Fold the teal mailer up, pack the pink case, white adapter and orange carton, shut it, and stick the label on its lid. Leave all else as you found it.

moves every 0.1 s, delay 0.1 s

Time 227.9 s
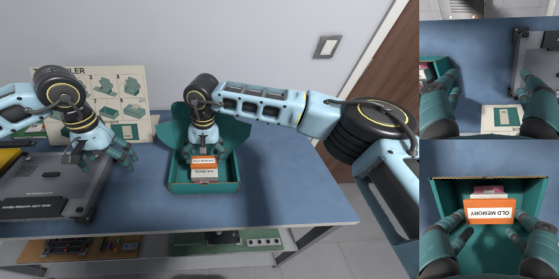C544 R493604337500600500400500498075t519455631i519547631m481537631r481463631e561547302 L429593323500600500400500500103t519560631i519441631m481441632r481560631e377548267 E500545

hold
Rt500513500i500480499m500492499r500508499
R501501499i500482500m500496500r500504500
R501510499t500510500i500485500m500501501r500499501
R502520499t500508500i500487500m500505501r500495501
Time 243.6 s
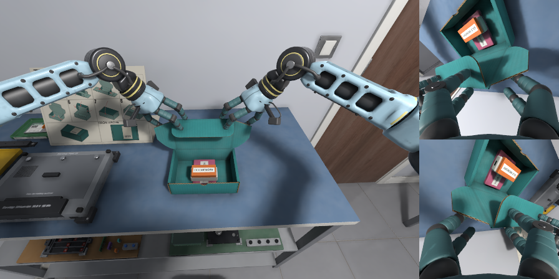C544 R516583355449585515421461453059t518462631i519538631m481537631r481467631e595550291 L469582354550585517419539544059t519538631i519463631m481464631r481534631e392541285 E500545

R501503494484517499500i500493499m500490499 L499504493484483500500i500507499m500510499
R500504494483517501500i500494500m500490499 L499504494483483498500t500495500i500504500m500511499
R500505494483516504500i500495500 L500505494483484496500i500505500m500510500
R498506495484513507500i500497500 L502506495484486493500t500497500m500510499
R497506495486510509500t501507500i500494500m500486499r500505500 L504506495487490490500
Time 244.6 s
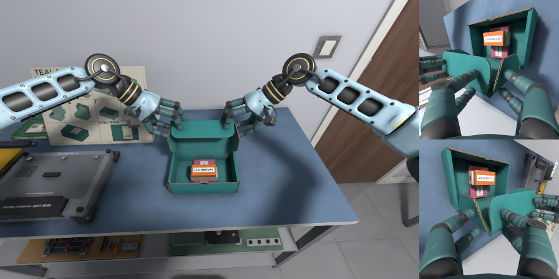C544 R514584350435576503424436492039t519470631i519526630m481529630r481476630e596554290 L471584349564576505423564505039t519530631i519475630m481469630r481525630e391545285 E500545

R497509478517497503500t500506499i500493498r500505499 L504510478517503498500t500493499i500506500m500509499r500495499
R498510475521496500500t500506500i500492499m500496500r500505499 L503511474521504500500i500507499m500505499
R499512474523496499500i500492499m500494499r500504499 L503512473522505501500t500494499i500508499m500504500r500495499
R499514475523495499500 L503514474523505502500e481503474
R499516477524495499500i500494499m500497500 L503516476523505503500e483503475
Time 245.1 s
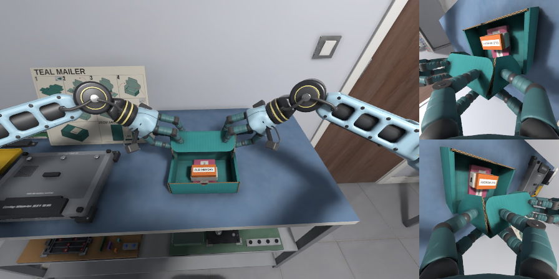C544 R513588341433572518426438473033t519474631i519524630m481520630r481481629e606557282 L472588341567572521426562525034t519527630i519477630m481477630r481521630e382548276 E500545

R500517478524496498500t500501499i500498499m500501500r500499500 L502517477523504503500i500508498m500501500e486502476
R501518479524496497500t500499500i500501500m500504501 L501518478523504504500t500496500i500506499e486506476
R502519480523497496500t500498500i500501500m500505501r500497501 L499519479523503504500t500499500i500502500
R503519481523497495500 L498519480523503505500t500502500i500499500m500499500r500502500
R503520482523498495500m500502500 L497521481523502506500m500499500
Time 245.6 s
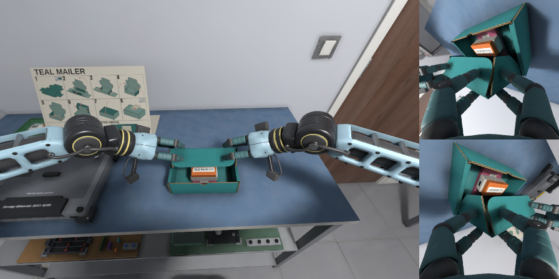C544 R513595333434565538426454451037t519473630i519526630m481521630r481480629e613559271 L471595332565565540425546547035t519526631i519475630m481478630r481520629e376550266 E500545

R503521484523498496500r500499500 L498521483523502506500
R502523485523498496500t500501500m500501500 L499523485523502505500
R501522487522498497500i500495499 L500522486522503504500t500499500
R500516491516498498500 L500516490516502502500t500498500i500504499
Rt500501500i500494499 Li500505499
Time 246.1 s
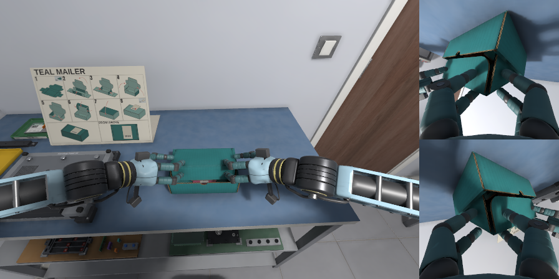C544 R514603327436554555426476437039t519473630i519529631m481523630r481479630e617564263 L471603327562554557424523561039t519528630i519472630m481476630r481522629e373555258 E500545

R500503498504500499500i500493499 L500503497i500505499m500501500
Li500505499
Ri500492499 Li500506499
Ri500492498 Lt500499500
Ri500492498m500502500 Lm500501499
R501500501498499497500t500494500i500498499m500511500r500491501 L499500501498501504500t500505500i500498500m500492500r500508501
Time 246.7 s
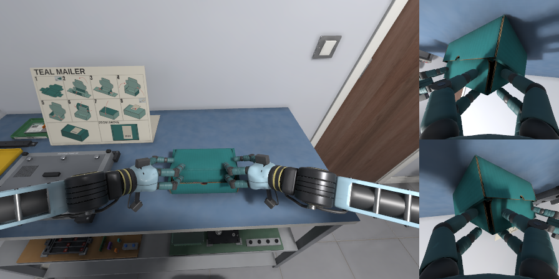C544 R514605327436551558426480436037t519474630i519528631m481522630r481479630e617566262 L471605326562551560424520562036t519527630i519474630m481477630r481522629e372557257 E500545

R502500503493498491500i500500499m500514500r500490501e496488514 L498500503493502509500t500507500i500496500m500490500r500509501
R503500504489496486500i500501500m500515501r500491501 L498500504488503514500i500495501m500488501r500509502
R503500504487495483500m500512501r500494501 L498500504486504516500t500502501i500496501m500489501
R502500503486494482500t499499501i500499501m500509501 L499500502485505517500i500497501m500491501
R502500503485495482500 L499500502484505518500r500502500
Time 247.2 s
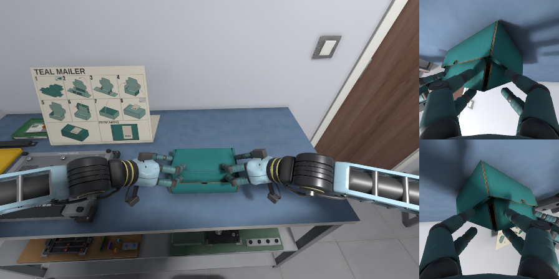C544 R515605328442564550426483435047t519468630i519532631m481533630r481470631e616562267 L470605327556564552423517562049t519533631i519468631m481468630r481531631e374554261 E500545

R501500502485495481500i500497500 L499500500484504518500
R500500500485496481500m500503501 L500500500485504518500
R500500499486496480500i500494499m500501501 L500501499485503519500m500499501
R500501498487497480500m500500501 L501502498486503519500e525482533
R499502497488497480500m500498501 L501503497487503520500i500502500m500502501
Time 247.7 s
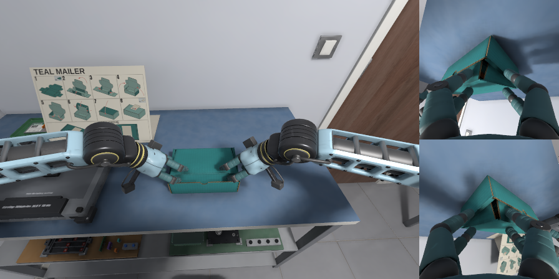C544 R516606328458586531426488434050t518468631i519534631m481538631r481468631e608557278 L469606327540586533424512563051t519532631i519466632m481463631r481533631e381548273 E500545

R499504496489498479500e469486530 L501505496488502521500m500503500
R498508495492499478500m500496500 L502509495492501521500m500503500
R498513495498500478500m500496500 L502514495497500521500m500504500
R498514495502500482500i500501500m500496499 L502514495501500518500
R499510496i500503501 L501510497m500504500
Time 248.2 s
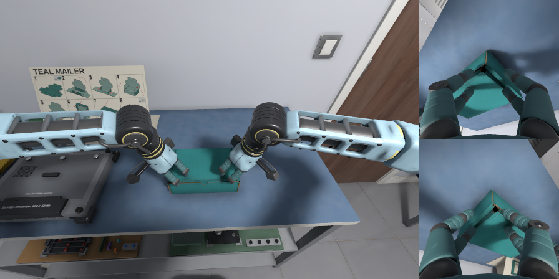C544 R516609326485597518426501433045t518468631i519530631m481535632r481468631e596552290 L469609325514597518423499564049t519532631i519467632m481465632r481533631e392542285 E500545

R500505498 Lm500504499
R500502499500501498500
Ri500501500 L499503499
R500502500500500499500 L499502500500500501500
hold
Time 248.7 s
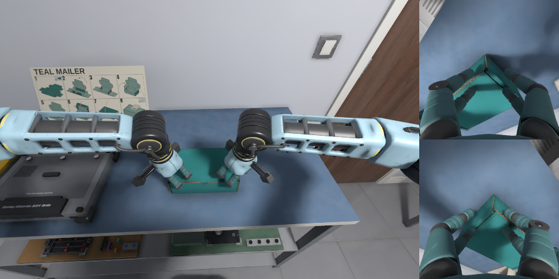C544 R516611326495598520426509433048t518468631i519532631m481533630r481468631e592552293 L469611325505598520424491564049t519532631i519467632m481467631r481533631e396541289 E500545

L499502500
R501500500m500499501 L498500500
R504490500 L495489500
R507479500m500499501 L492479500m500502501
R506479499 L494478499m500500501e492505495
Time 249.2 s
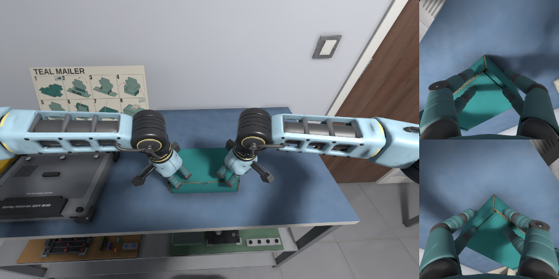C544 R516610326495598520426510433048t518468631i519533631m481533631r481468631e592551292 L469610325504598519424490564049t519532631i519467632m481468631r481533631e396541288 E500545

R504486497 Le494523499
Rm500501500 Lm500499500e494537501
Re501500500 L499499500m500499500e498545502
Le501548501
Le504549500
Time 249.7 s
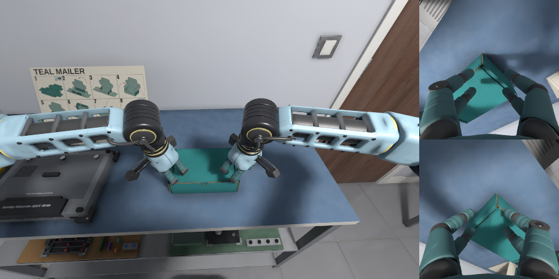C544 R518605326495598520427510433048t518468631i519533631m481532631r481468631e594549291 L467605325504598520424490564049t519532631i519467632m481468631r481533631e394549287 E500545

Le507548499
R503496499499500500500 L497498501502500500500t499491500i500509500m500509500r500492500e506539497
R511485501495500499500 L490494510505503502500t499487500i500512500m500512500r500488500e500519496
R521473504490501498500 L482490521510507504500i500512500r500488500
R530466506485501496500 L476490530513510506500t500493498i500511497m500510498r500490498
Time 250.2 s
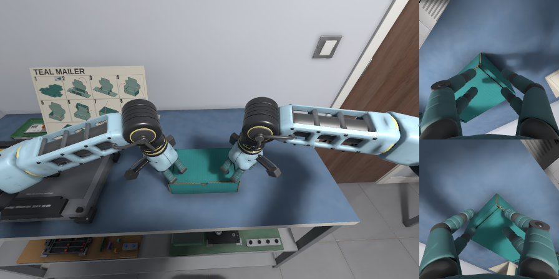C544 R519604326496598518427509433048t518468631i519533631m481533631r481468631e594549291 L466604326504598521425489565036t518525632i519473632m481474631r481527631e395566286 E500545

R532466506484501496500 L473492536516513507500t500498500i500503500m500502500r500499500
R523476503488500497500 L471494540517513507500i500501500m500501500r500499500
R512488501493500498500 L470495541518514507500
L469495541518514507500
R501498499 L468495540518514507500
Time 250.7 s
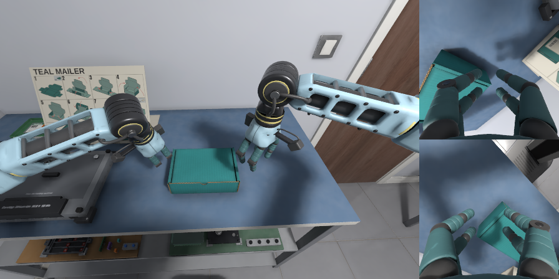C544 R529593327500600501426500433048t518468631i519533631m481533631r481468631e596545289 L455601341501591540438469572023t518519631i519480631m481480631r481520631e389564282 E500545

L466495538518514508500
L465495535519514508500
L462495532519514507500
L458495528519514507500
R500500499 L455494524518514507500
